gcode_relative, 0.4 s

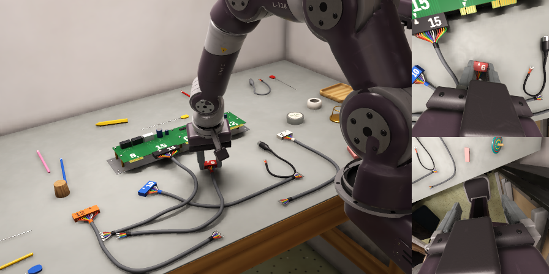R 336 -97 273, 0 0 -100, 0 -100 0, 94. L 518 297 31, 34 -9 -93, -22 -98 1, 31. Base. Camera -337 560 585, 84 -25 -48, -32 -94 -7

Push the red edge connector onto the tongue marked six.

T2 G91 G1 X34.4 Y2.1 Z13.5 A-0.1 B0.0 C12.2 S0.3
